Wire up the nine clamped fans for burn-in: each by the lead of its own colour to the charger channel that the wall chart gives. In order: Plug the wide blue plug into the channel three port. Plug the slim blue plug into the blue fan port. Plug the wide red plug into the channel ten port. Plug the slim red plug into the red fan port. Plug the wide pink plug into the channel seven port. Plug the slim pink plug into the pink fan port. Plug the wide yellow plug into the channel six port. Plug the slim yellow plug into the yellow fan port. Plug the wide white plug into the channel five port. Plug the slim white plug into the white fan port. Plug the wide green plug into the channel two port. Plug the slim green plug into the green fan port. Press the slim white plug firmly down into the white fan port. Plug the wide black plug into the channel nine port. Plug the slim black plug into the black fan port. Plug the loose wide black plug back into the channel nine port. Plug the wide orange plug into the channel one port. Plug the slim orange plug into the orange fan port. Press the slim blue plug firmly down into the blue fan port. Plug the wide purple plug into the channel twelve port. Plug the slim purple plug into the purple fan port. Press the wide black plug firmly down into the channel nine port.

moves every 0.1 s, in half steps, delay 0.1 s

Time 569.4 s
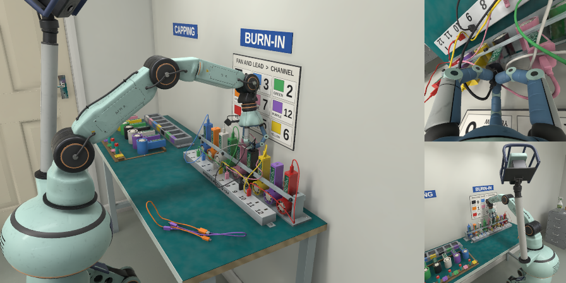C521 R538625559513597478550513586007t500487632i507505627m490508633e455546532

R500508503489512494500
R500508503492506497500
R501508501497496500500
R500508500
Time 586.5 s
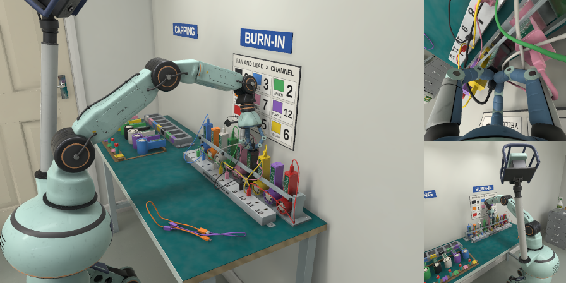C521 R537627559513595471576510565004t500489633i506503628m496511633e456549535

hold
Rt500510494i495499498m509487491
R501502499t500508495i498500499m506488493
Rt500507496i499501501m505489495
R501502499t500506496i501502501m503490495
R501500499t500506497i501502502m503490496
Rt500505497i502502502m502491497
R500498500i502502502
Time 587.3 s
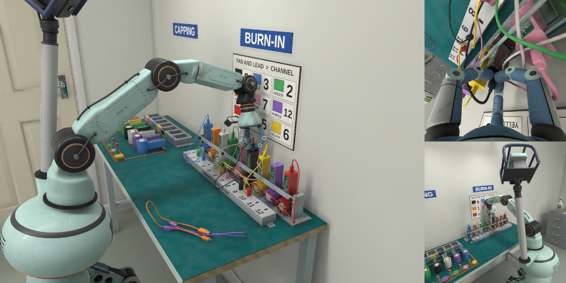C521 R537627559513595471576510565005t500488634i507503629m495511633e456549535

R500498500t500505497m501491497
R501496499
R503496500t500505497
R501496501i501501500m501492497
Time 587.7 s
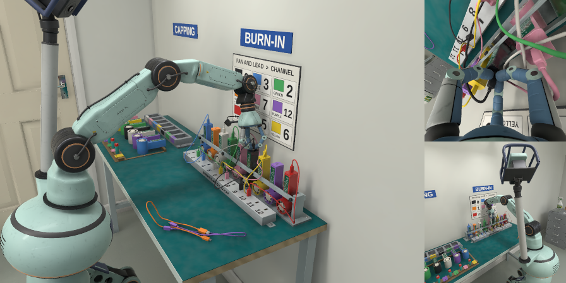C521 R537626559513595471576510565007t500488634i509505631m495511634e456549535

Rt500505497
hold
hold
Ri499500500m502492497
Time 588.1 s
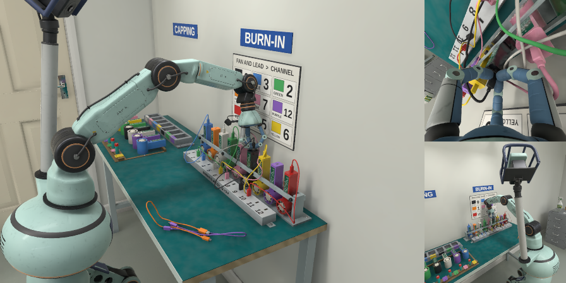C521 R537626559513595471576509565008t500488635i510505631m494510634e456549535

R500502500
R500502500500496500500
R499504499
R500504500500504500500t500506497
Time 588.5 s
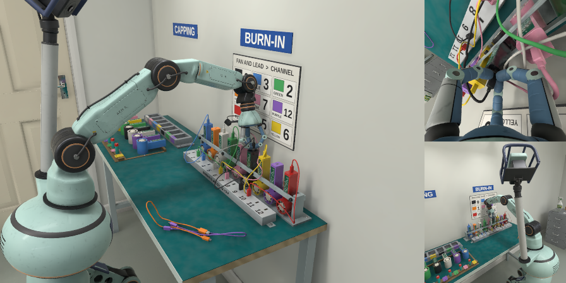C521 R537626559514595471575509566007t500488635i509505631m494510634e456549535

R500504500500510500500
R500504500500504500500
R500504500501494501500t500506496m503491496
R501506499i499499499m504491496
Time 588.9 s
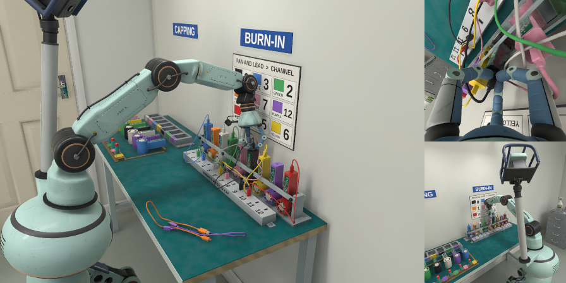C521 R537626559513595471576509564007t500488635i509505631m494510634e456549535

R501506499500500500500t500507496
Rt500507496i498499499m505490496
Rm505490495
hold
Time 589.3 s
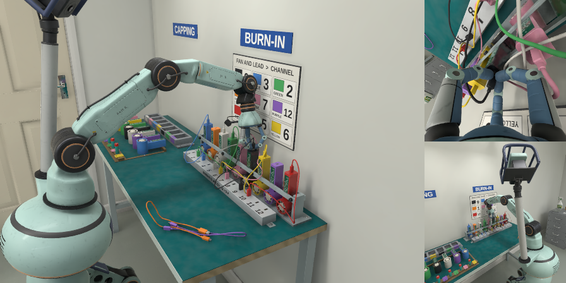C521 R537627559513595471576509565006t500488634i508504630m495510633e456549535

hold
Rt500510494i496498497m508488492
Rt500514491i491495493m512486488
R500506500500498500500t500514490i491495493m513485487
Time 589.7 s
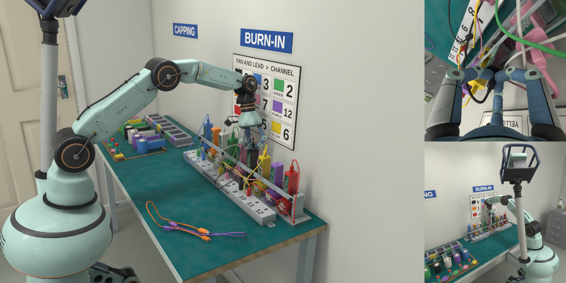C521 R537627559513595471576509565005t500488634i507503629m495510633e456549535

R499506499500494500500t500514490
R500506497499498501500
R501506499499506501500
R501508499500508500500
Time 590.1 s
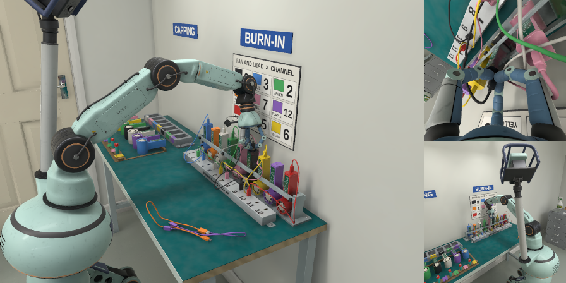C521 R537627559513595471575509566004t500489633i507503629m496510633e455548535

R501508499500508500500
R502510496500498500500
R502510496500488500500
R502510496
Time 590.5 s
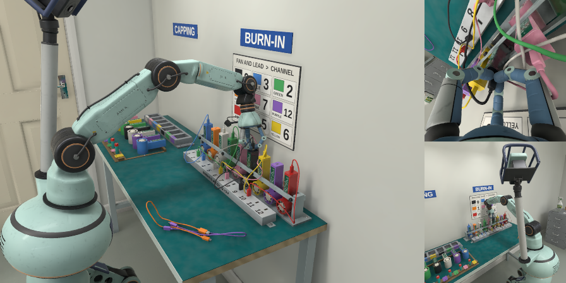C521 R537627559513595471577509564004t500489633i507503629m496510632e456549535

R503510497499500501500
hold
hold
R500506497
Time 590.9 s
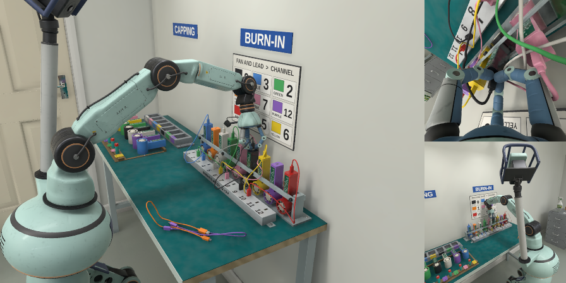C521 R537627559514595471575509566004t500489633i507503629m496511632e455549535

R501502499t500512492i493497495m511485489
R501498499m510486489
R501496499t500512493i494498496m510486490
R500492500t500510494i495499497m508487492
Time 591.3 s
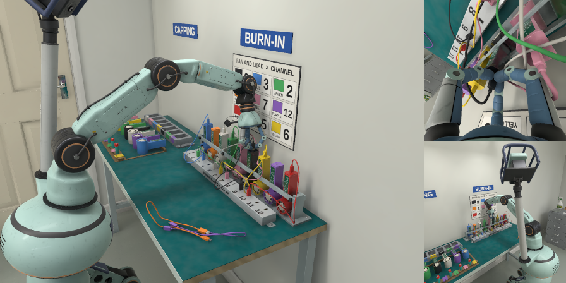C521 R537627559514595471575510566004t500489633i507502629m496511633e455549535

R500488500t500509494i497500498m506488493
R501484499t500509494i497500498m506488493
R501484499
R501490499
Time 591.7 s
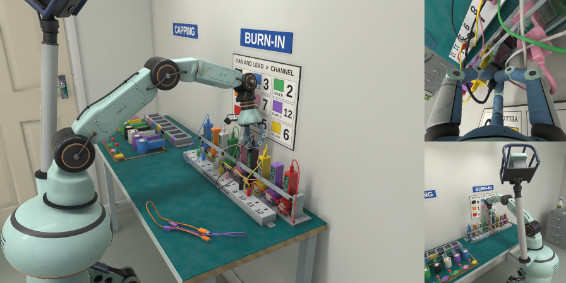C521 R537624559514595471575510566005t500488634i507502629m496511633e455548535

R500496500
hold
hold
R490476495501500501500
R475452490503498503500t500509495i497500499m506488494
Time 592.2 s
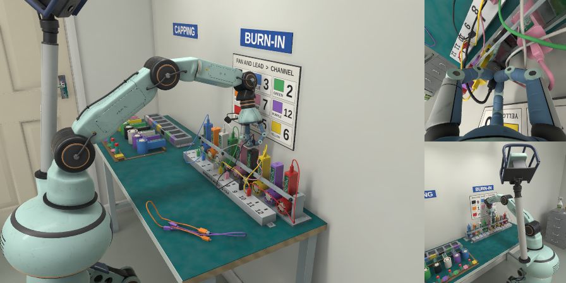C521 R537623559513595471575510566005t500488634i507502629m496511633e455548535

R443446482503494506500
R413456477502490511500
R392474471504484516500t500509494i497500498m507488493
R380492469505482520500t500510493i496499497m508487491
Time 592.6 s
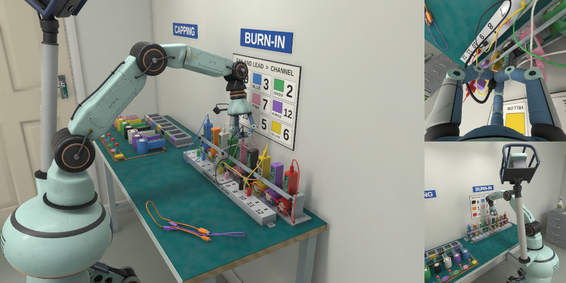C521 R523613555510596474570512571005t500489634i507503630m496511634e446535530

R377504469508480523500t500511493i495499497
R374510472509476524500i495498496m509486490
R376518486509474524500
R378528503510474526500
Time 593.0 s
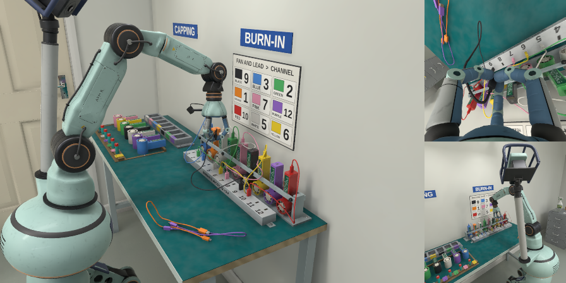C521 R496614549499598480555517582004t500489634i507502629m496511633e430520521

R388542529512474527500
R404554553514472528500
R421564570516472526500
R424570580517472525500
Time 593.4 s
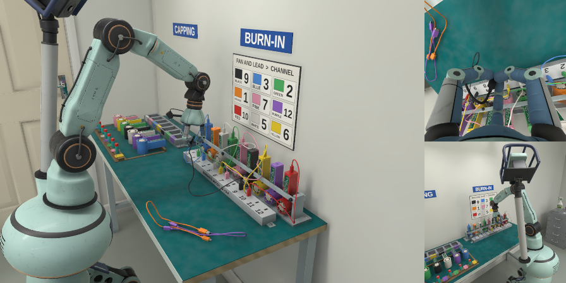C521 R473623557485598488534517593004t500489634i507502629m496511633e423517519

R427570583517472522500
R430570583519474521500
R431570582519476521500
R430572578518478519500
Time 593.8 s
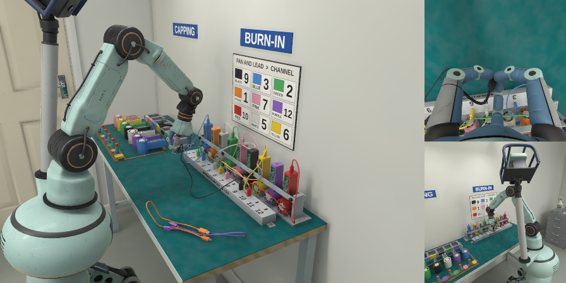C521 R459637573473596494514510598004t500489634i507502629m496511633e428522529

R426582570519480518500
R425586558518482513500
R433582540515486511500
R445570523511490509500
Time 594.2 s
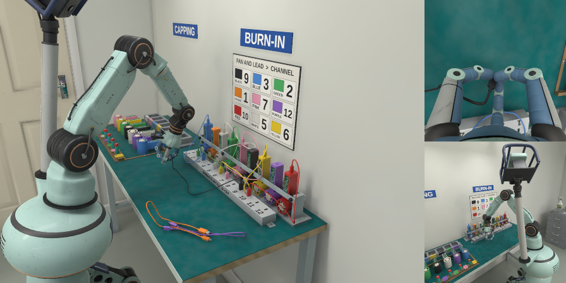C521 R442655589461592501497498600004t500489634i507502629m496511633e432531541

R457556512507494505500
R469542507
R483524502
R494508500501500501500t500509494i498500499m506488493
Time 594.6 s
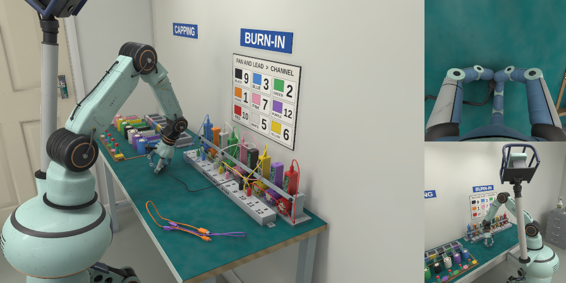C521 R434666592458591503493494600004t500489634i507502629m496511633e434537548

R500500500
hold
Ri497500499
R500502500
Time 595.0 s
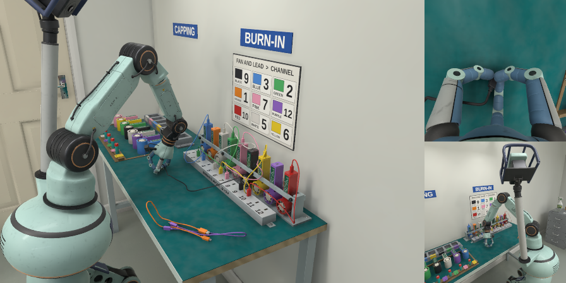C521 R433666592458591503493493600005t500489634i507502629m496511633e434538548

R500504500t500507496i498500499m505491495
Rt500502499i499500500m502497499
Rt500499500i501501500m499500500
Rt500497500i503502500m497501500
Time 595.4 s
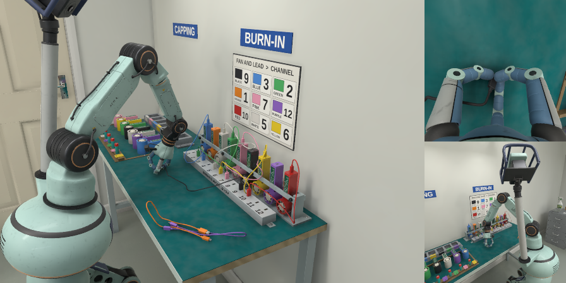C521 R433667592458591503493493600005t500488635i507503629m496511634e434538548

Rt500495499i505503500m495502499
Rt500486499i513508502m484505499
Rt500488499i510507503m481504499
Rt500494499m481503500
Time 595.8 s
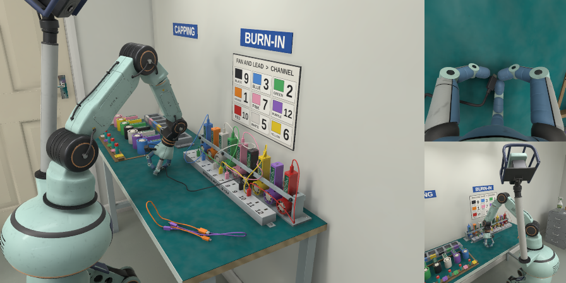C521 R433667592458591503493493600022t500478634i516508630m490514631e434538548

Rt500500499i503503502m483501501
hold
Rm487500504
Rt500501500m487498505
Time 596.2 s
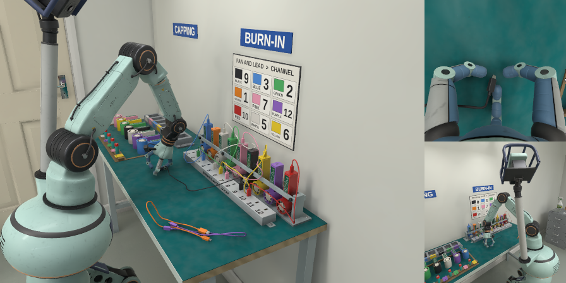C521 R433666592458591504493493599033t500475633i520512633m481515629e434538548

hold
R504500502m488497505
R503496500m488497505
R503496500m490497505
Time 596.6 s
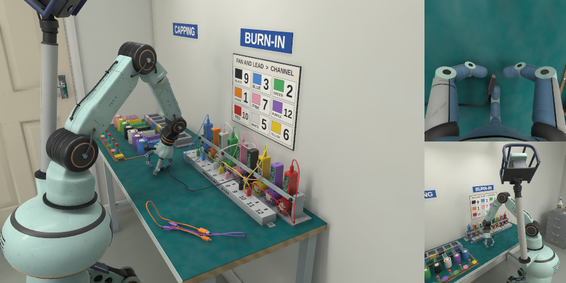C521 R433666592459591504493492599034t500476633i520512633m476513631e433537548

Rm493498504
Rm495498503
Rm496499503
Rt500493500i506503500m491502502
R501502501t500492500i507504500m489504501
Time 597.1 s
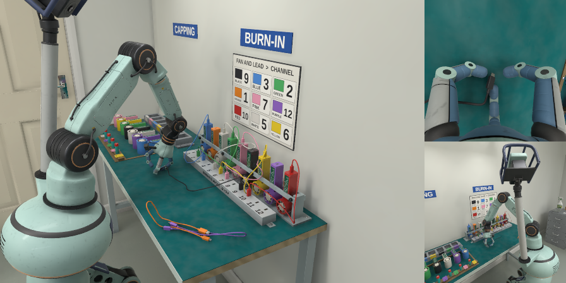C521 R433665592458591504493493599034t500476633i520512633m475511634e433537548

R501502504m488505501
R502500509m489505501
R502498511m491505502
R501496510
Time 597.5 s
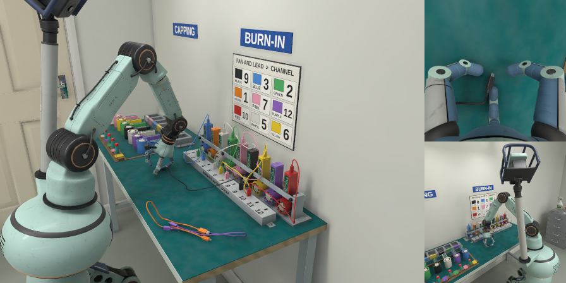C521 R433665593458591504493493599048t500468633i527515633m469513633e433537548

R500492506m495504502
R501494504m498503501
R501498501m505501500
Rm508499499
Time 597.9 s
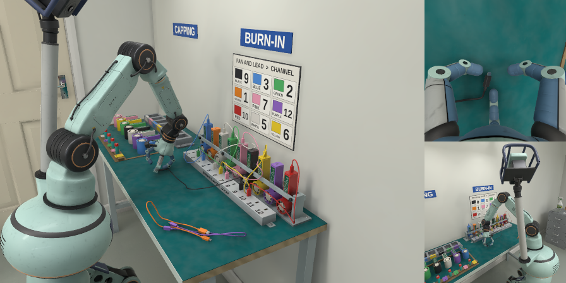C521 R433663594458591503493493600053t500468633i527516633m463517634e433537548

Rm507498498
R501498501501498499500t500504500i495497500m509496499
R510488505505486490500t500510500i490494500m512494499
R518478508509474481500m510494500
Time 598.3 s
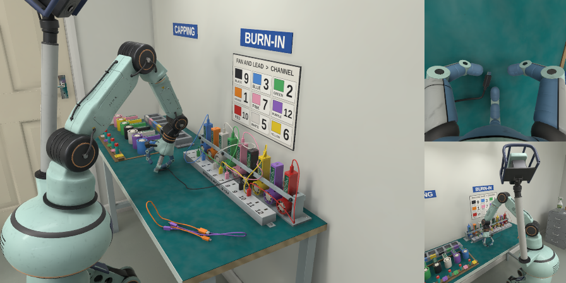C521 R434663594458591504493493599047t500469633i526515633m472516633e433537548

R515480508511464474500t500507500i495497500m505497500
R507488505511458471500t500501499i499500499m501499499
R503492503510456469500t500502499i497498498m503498498
R503492503508456468500t500502500i499499500m502499500
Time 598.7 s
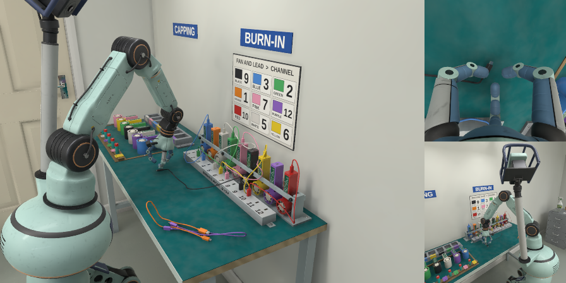C521 R437660596474597502467489594027t500479633i518510633m481511633e428532546

R503494503505458471500t500501499i497498499m503498499
R503494503501462475500t500499500i501500500m500501500
R506494503499468479500t500500501i500501501m500500501
R504494504499476482500t500501501i501501501
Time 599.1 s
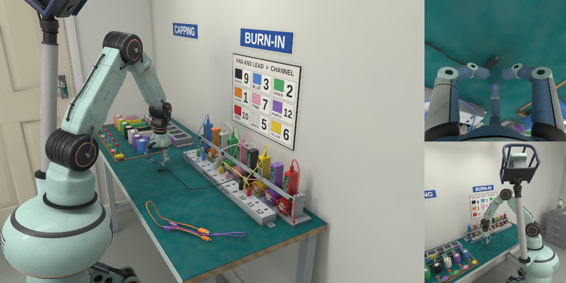C521 R438659596495600501437496578023t500480632i516509632m483509632e422528545

R501496501499486490500
hold
hold
R498520483
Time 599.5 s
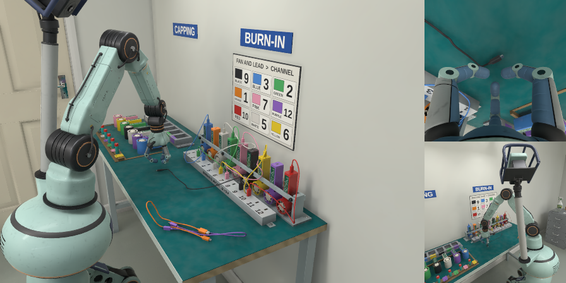C521 R439658597503600501428502570024t500480633i517510632m483510633e420527545

R496538472
R497538479
R499528493
R499522499
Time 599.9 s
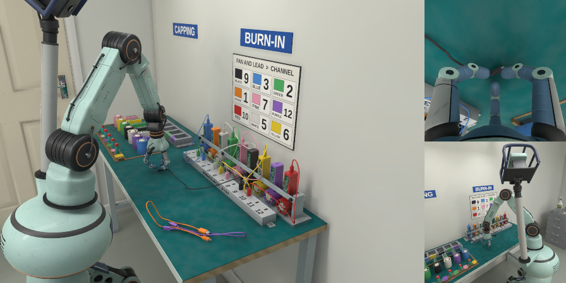C521 R438664593503600501429502570023t500480633i517510632m483510633e421529546

R500518500
R500510500
R500504500
hold
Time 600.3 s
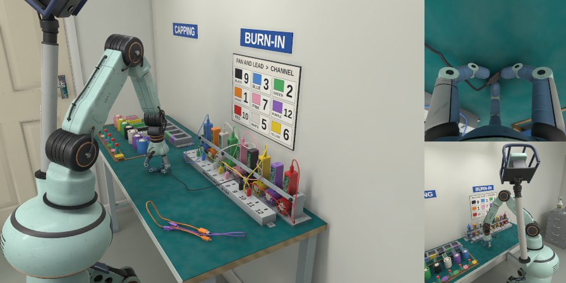C521 R438667593503600501429502570024t500480633i517510632m483510633e422531549

R500502500
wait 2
R500504500t500505500i496498501m505497500
hold
Rt500505500m505497500
Rt500499500i496498501m505497500
